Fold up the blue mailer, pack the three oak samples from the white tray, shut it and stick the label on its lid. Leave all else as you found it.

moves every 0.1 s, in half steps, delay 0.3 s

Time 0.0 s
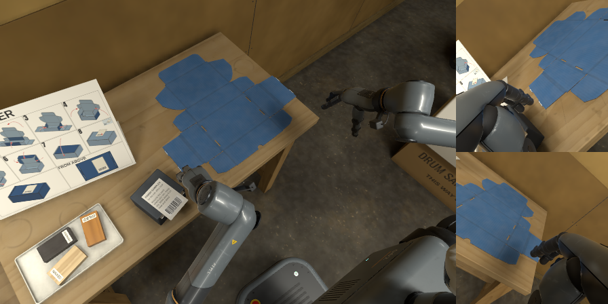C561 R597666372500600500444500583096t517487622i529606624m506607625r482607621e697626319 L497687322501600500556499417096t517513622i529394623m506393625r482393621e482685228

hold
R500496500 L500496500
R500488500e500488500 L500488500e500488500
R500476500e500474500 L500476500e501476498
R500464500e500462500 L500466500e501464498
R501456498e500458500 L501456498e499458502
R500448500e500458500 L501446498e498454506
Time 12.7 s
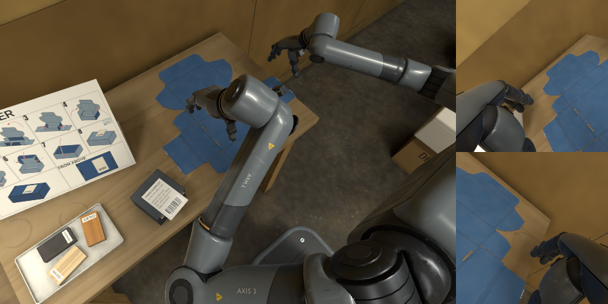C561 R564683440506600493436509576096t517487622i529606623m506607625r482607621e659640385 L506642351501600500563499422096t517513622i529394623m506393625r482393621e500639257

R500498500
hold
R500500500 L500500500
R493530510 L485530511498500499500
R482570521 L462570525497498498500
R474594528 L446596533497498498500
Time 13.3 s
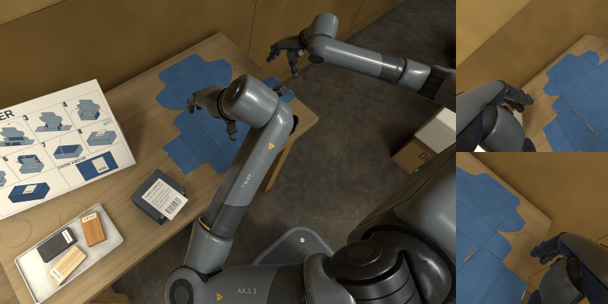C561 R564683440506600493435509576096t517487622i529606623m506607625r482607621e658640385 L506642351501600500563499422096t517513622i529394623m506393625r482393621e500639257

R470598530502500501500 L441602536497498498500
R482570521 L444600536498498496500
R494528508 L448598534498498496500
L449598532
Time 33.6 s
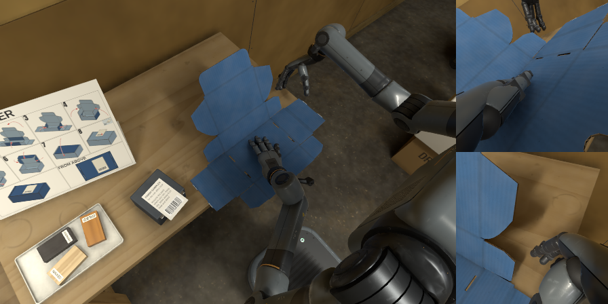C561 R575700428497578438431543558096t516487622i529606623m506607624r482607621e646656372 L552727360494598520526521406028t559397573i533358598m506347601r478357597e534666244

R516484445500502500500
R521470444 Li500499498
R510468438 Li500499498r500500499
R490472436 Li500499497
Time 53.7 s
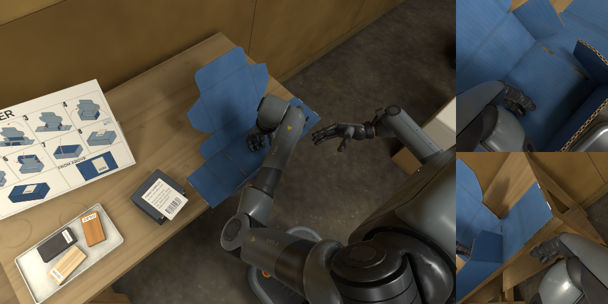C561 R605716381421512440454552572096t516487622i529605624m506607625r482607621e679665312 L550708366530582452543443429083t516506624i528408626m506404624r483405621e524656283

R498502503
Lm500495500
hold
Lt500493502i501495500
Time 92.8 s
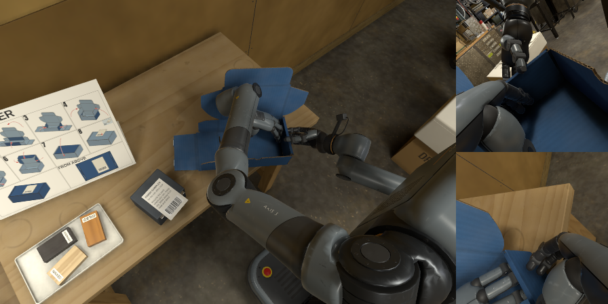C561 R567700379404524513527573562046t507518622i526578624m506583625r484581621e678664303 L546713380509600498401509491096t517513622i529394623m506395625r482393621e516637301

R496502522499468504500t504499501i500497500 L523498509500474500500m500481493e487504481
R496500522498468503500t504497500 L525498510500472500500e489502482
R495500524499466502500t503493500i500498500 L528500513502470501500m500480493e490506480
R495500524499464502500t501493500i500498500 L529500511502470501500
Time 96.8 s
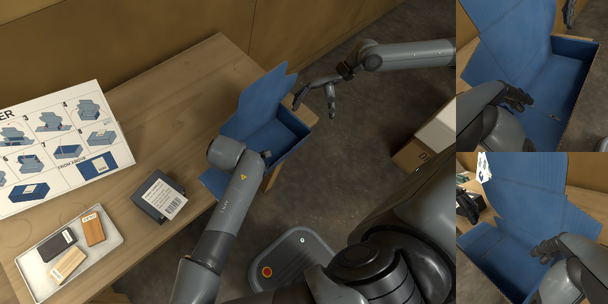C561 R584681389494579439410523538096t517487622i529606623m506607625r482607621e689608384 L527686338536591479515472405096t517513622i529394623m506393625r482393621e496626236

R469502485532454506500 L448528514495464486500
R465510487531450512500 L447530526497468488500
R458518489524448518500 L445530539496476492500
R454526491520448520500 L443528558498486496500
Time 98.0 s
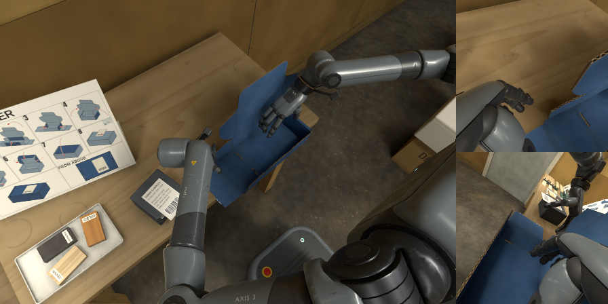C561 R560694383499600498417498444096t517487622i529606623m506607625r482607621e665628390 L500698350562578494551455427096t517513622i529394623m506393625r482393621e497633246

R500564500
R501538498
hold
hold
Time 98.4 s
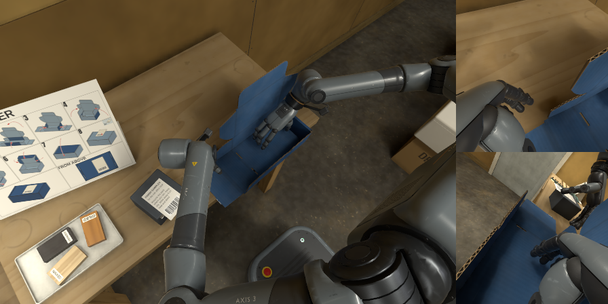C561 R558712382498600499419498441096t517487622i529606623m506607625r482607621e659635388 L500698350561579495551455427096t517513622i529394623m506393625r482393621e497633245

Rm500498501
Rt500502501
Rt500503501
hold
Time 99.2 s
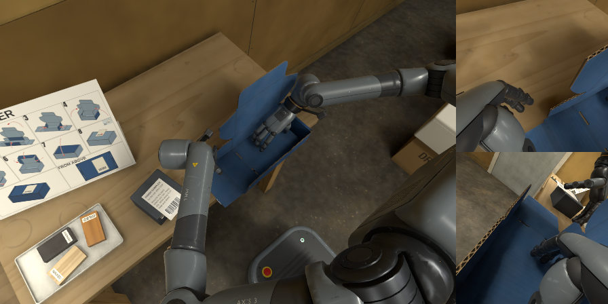C561 R557714382496600499419496442096t517486621i529606623m506608624r482607621e659637387 L501698349561579495551455427096t517513622i529394623m506393625r482393621e497633245

Rm500497501
Rt501505501
hold
Rt501506502m500497502
Rt501506502m500496502
Rt501507502m500495502
Rt501508502
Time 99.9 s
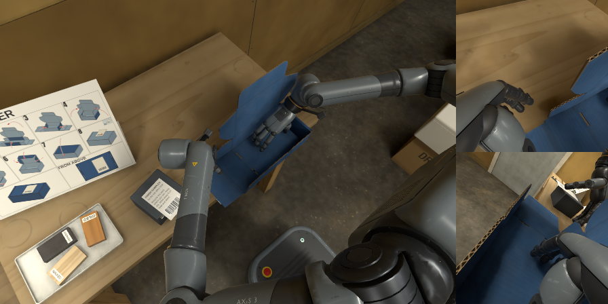C561 R557714383497600500419497441096t517486621i529606623m506609624r482607621e659637387 L500698350561579495551455427096t517513622i529394623m506393625r482393621e497633246

Rt501509502m500495502 L500502503
Rt501508502 L527506514501500498500
R504520498t501507501m500494502 L560512526504500498500
Rt500505501 L573512511504500498500
Rm500493502 L566508484e507506473
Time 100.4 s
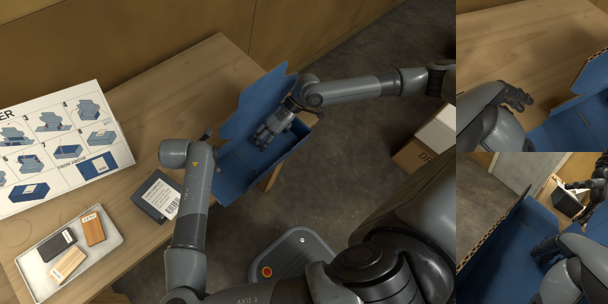C561 R557714383496600500419497441096t517487621i529606623m506609624r482607621e659637387 L501698350561579495552455427096t517513622i529394623m506393625r482393621e497633246

L567504469e508500466
L573502471
Rm500493502 L577502497
Rm500493502 L577502524i500502501
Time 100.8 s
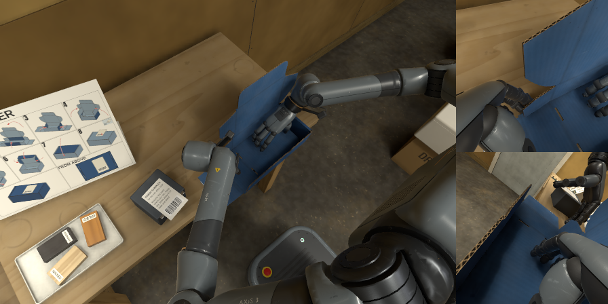C561 R557714383496600500419497441096t517487621i529606623m506609624r482607621e659637387 L516700350562578497551456426096t517513622i529393623m506393625r482393621e499636244

L566502553i500503501
Rm500492502 L548502567
L522498521
L503494452
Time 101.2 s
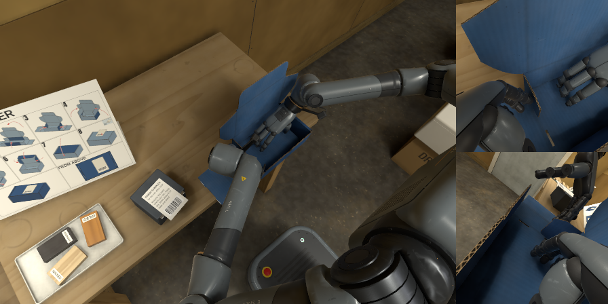C561 R557714382496600499419497441096t517486621i529606623m506608624r482607621e659637387 L533700350562578497551456426096t517513622i529393623m506393625r482393621e502640243

L486496408
R504520498t500505501m500491502 L477498402501500498500i500499500
L471500407i500499500e492440410
Rm500491502 L468502412i500499500
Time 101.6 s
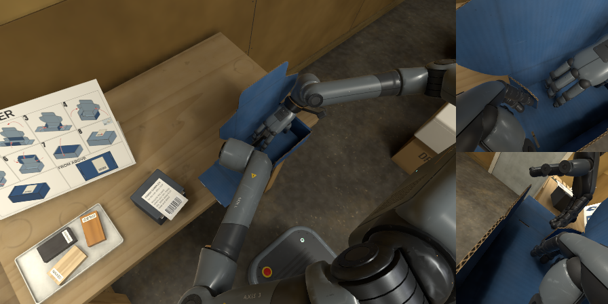C561 R557714383496600499419497441096t517487621i529606623m506608624r482607621e659636387 L537699349562578497551456426096t517513622i529395624m506393625r482393621e503643245

L479504413
L500506416
Rm500491502 L527508433
L549510454
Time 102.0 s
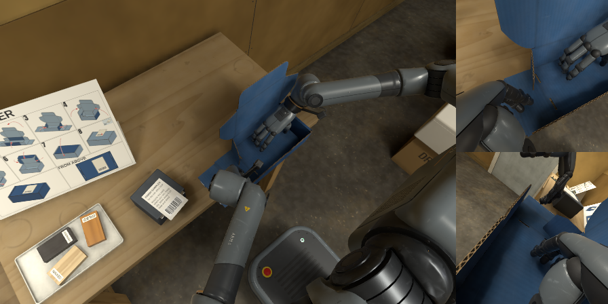C561 R557714382496600499419497441096t517487621i529606623m506608624r482607621e659637387 L531699328562578497551457426096t517513622i529394624m506393625r482393621e502631226

L553508492
L541506525
Rm500490502 L508502550
L478500564
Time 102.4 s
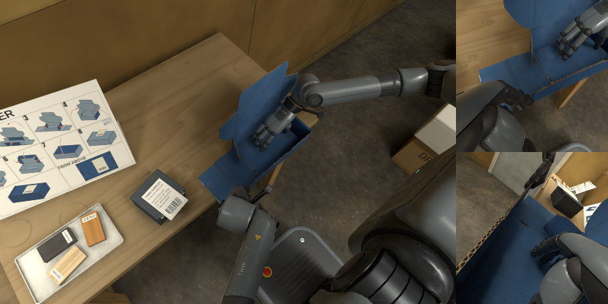C561 R557714382496600500419497441096t517487621i529606623m506608624r482607621e659637387 L538700315562578497551457426096t517513622i529395624m506393625r482393621e506623214

L475496571
L487496579
L513498577
Rt500505501 L537500569i500497499
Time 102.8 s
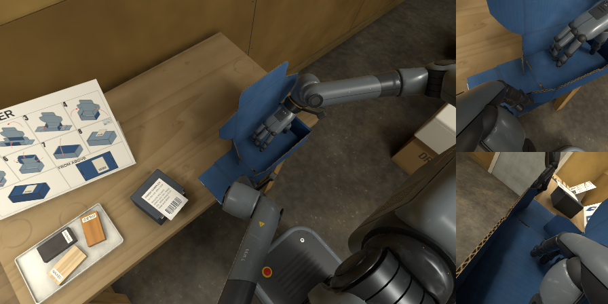C561 R557714382496600500419497441096t517487621i529606623m506608624r482607621e659637387 L539700326563578497551456426096t517513622i529396624m506393625r482393621e506632220

L558500552i500496499
L568502535
Rm500490502 L519500519
L451494506
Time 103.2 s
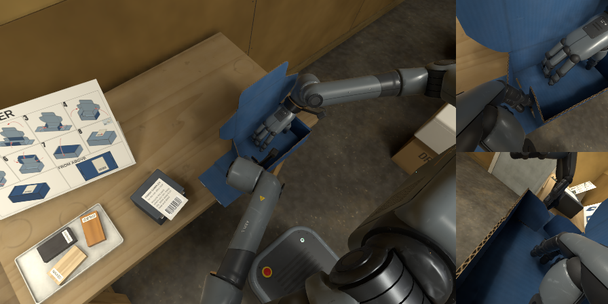C561 R557714382496600500419497441096t517487621i529606623m506607624r482607621e659637387 L544700341563578496551456426096t517513622i529395624m506393625r482393621e505642234

L413492484e471450472
L413496459i500499500e475440450
L433498439501498498500e487438433
L452500430502494494500
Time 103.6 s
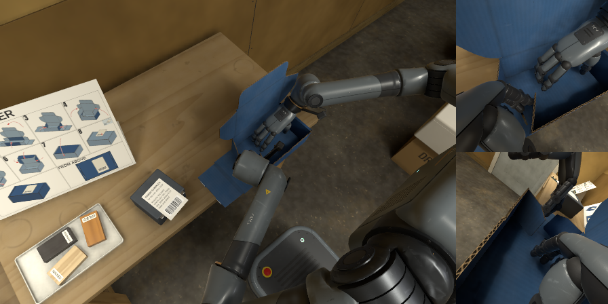C561 R557714382496600500419497441096t517487621i529606623m506608624r482607621e658637387 L543699343562578497551456426096t517513622i529394623m506393625r482393621e506645238

L469504430504488488500
L484508437509482481500i500501500
L495510442509478477500
L498512444510474475500
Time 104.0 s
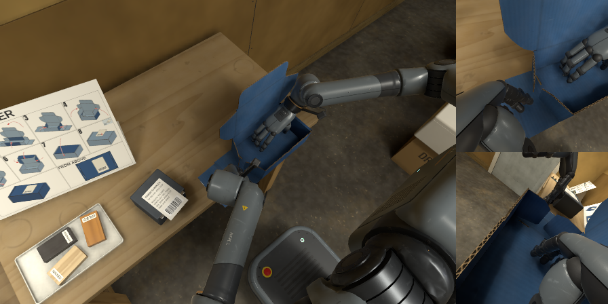C561 R557714382496600499419497441096t517487621i529606623m506607624r482607621e659637387 L530698330565576500552456427096t517513622i529393623m506393625r482393621e503632225

L500512446510474475500
L502512447510476475500
L499508464507484483500
Rm500489502
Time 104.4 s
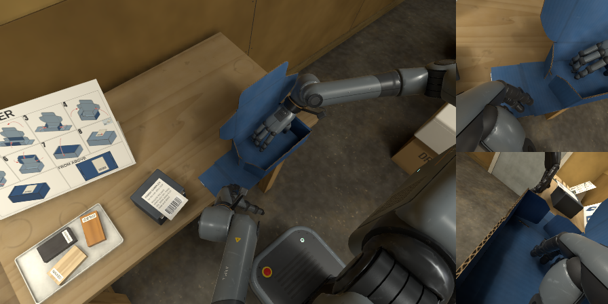C561 R557714382496600499419497441096t517487621i529606623m506607624r482607621e659637387 L530699317575564518557453432096t517513622i529394623m506393625r482393621e507621211

hold
hold
hold
L499502502
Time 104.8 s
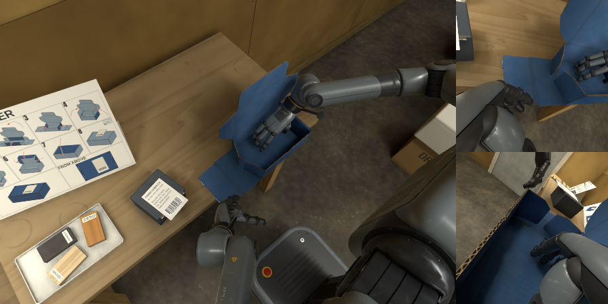C561 R557714382496600500419497441096t517487621i529606623m506607624r482607621e658637387 L530700311578556528558451436096t517513622i529394623m506393625r482393621e510613205

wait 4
L500502503
hold
hold
L498502503
hold
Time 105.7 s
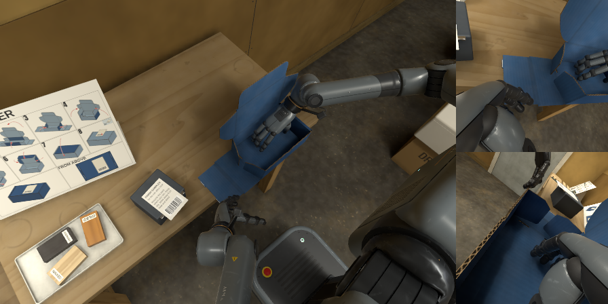C561 R557714382496600499419497441096t517487621i529606623m506607624r482607621e659637387 L530700311578556528558450436096t517513622i529394623m506393625r482393621e510614206

hold
hold
Rt499505501
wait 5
Rt500505501m500489503
hold
hold
Rm500489502
hold
hold
hold
hold
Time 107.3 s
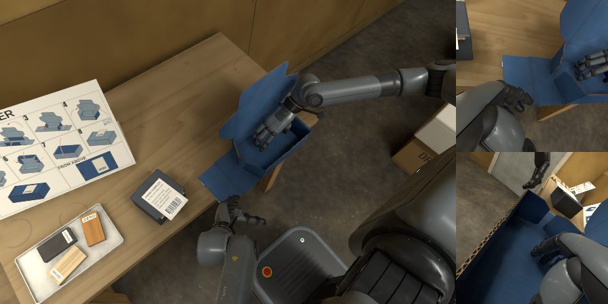C561 R557714382496600499419496441096t517487621i529606623m506607625r482607621e659637387 L530700311578556528558450436096t517513622i529394623m506393625r482393621e510614206

hold
Rm500490501
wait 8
L506512502506490492500
L513522499513480485500
L517526500517476480500
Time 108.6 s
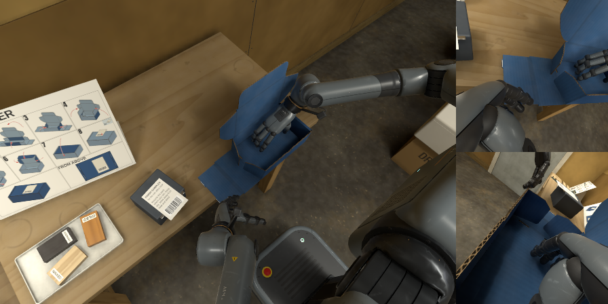C561 R557714382496600500419497441096t517487621i529606623m506607624r482607621e658637387 L530700311578556528558450436096t517513622i529394623m506393625r482393621e510614206

L517524500519476481500
L516524502517476483500
Rm500490502 L519526501516476482500
L519528504517478480500
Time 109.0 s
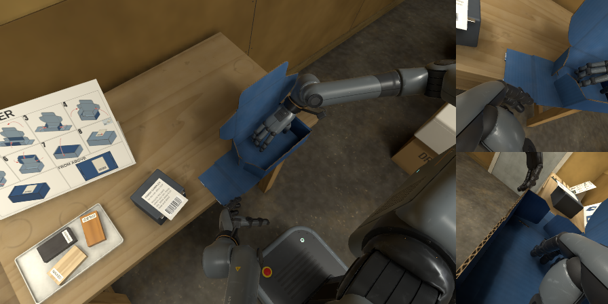C561 R557714382496600500419497441096t517487621i529606623m506607624r482607621e658637387 L533704311579544543561450439096t517513622i529394623m506393625r482393621e513618203

L518532506516478482500e477516528
L515546513515476483500
L524560522516478482500
L517556535513482485500
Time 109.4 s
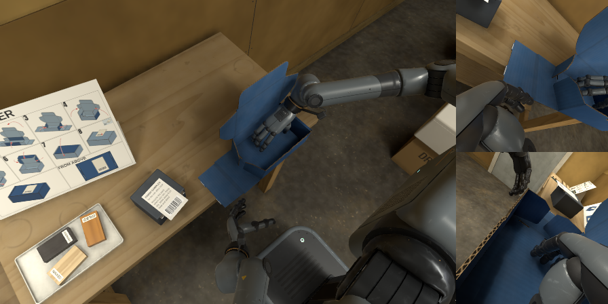C561 R557714382496600500419497441096t517487621i529606623m506607624r482607621e658637387 L537709312574527561565450443096t517513622i529394623m506393625r482393621e514622204

L501546546508488489500
L483528554504492495500
Rm500490503 L470510555
L477502535
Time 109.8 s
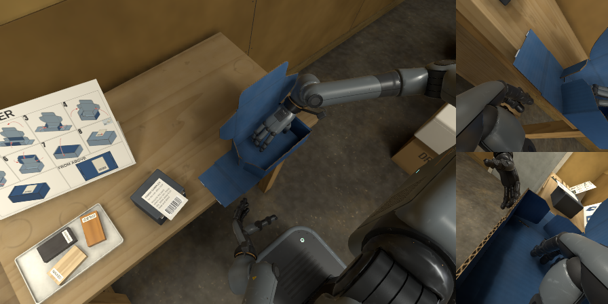C561 R557714382496600500419497441096t517487621i529606623m506607624r482607621e659637387 L541719318567511574567448447096t517513622i529394623m506393625r482393621e516635210

L488500513498500499500
Rm500490502
hold
hold
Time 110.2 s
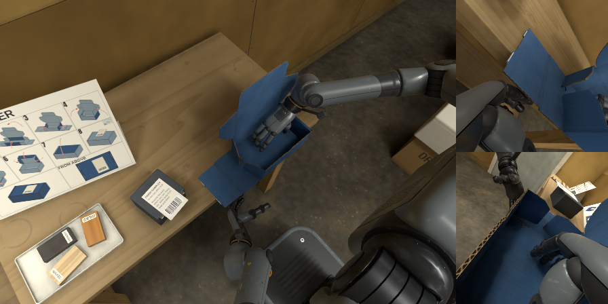C561 R557714382496600499419496441096t517487621i529606623m506607625r482607621e659637387 L537722326565509575567448448096t517513622i529394623m506393625r482393621e516642216

hold
L500474503499502502500
Rm500490501 L500448503498506503500
L499442504494512508500
L497448508492518514500
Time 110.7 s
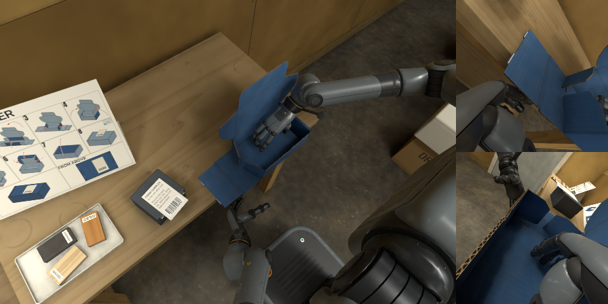C561 R557714382496600499419496441096t517487621i529606623m506607625r482607621e659637387 L537721326565509575567447448096t517513622i529394623m506393625r482393621e516642216

L493454510491524519500
L488460516491528519500
L482468524493532520500e422448542
Rt501505501 L475474531496532519500e407438563
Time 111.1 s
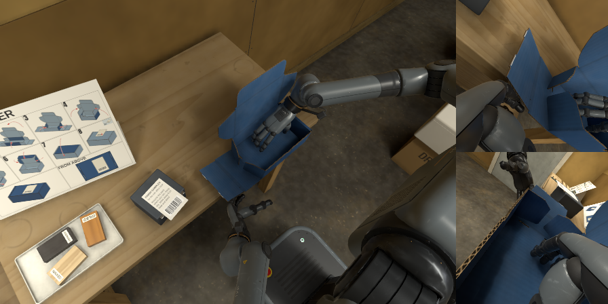C561 R557714382496600499419497441096t517487621i529606623m506607624r482607621e659637387 L537711326570516569566449445096t517513622i529394623m506393625r482393621e519638209

Rm500491502 L465478534497534518500e429456560
L463478537497536515500e461488546
Rt500505501 L459478539499534512500i500501500e479510542
Rt500505501 L454482543497528508500i500502501
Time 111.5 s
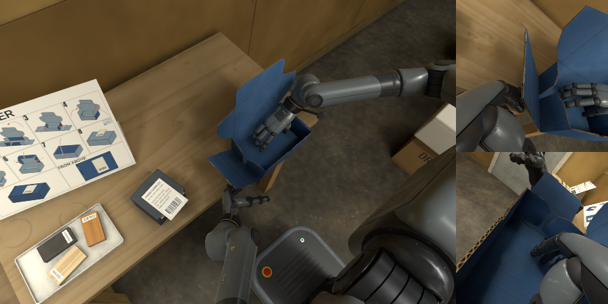C561 R557714382496600500419497441096t517487621i529606623m506607624r482607621e659637387 L533704330580530551559454434096t517513622i529394623m506393625r482393621e509630214

L456488550493514500500i500503501
L463494555488498493500i500504501
L477498555485484487500
L492500551483476483500t500497501i500501501m500503500r500503500
